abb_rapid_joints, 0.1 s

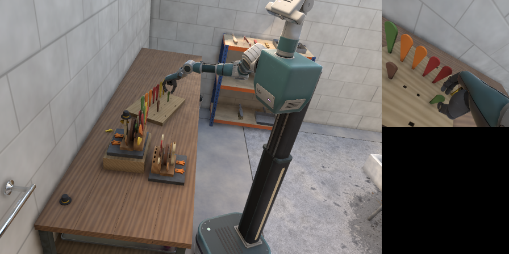R joints 143 132 -136 73 58 -41 2, 256 -723 105, 3 -3 -100, 73 -68 4, 26, tips 15 26 124, 23 67 125, 6 67 126, -10 40 66, -21 39 60. Torso joints 861. Base. Camera 859 897 960, -37 -75 -54, -92 36 13
MoveAbsJ [142.9,131.6,-135.6,73.2,58.2,-40.9,1.6], vmax, fine, tool0;
g_MoveTo 25.9;
Set_thumb [15.3,26.2,124.3];
Set_index [23.4,67.0,125.5];
Set_middle [6.5,67.1,125.5];
Set_ring [-9.7,39.9,66.1];
Set_little [-21.1,38.9,59.6];
Set_torso [860.8];
Set_base [0.0,0.0,0.0];

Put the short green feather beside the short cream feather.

MoveAbsJ [145.7,132.8,-136.3,72.0,55.6,-41.1,1.0], vmax, fine, tool0;
g_MoveTo 15.8;
Set_thumb [15.3,35.1,122.3];
Set_index [23.4,63.0,124.5];
Set_middle [6.5,62.1,123.5];
Set_ring [-9.7,40.9,64.1];
Set_little [-20.9,39.6,58.7];
Set_base [0.1,0.0,0.0];
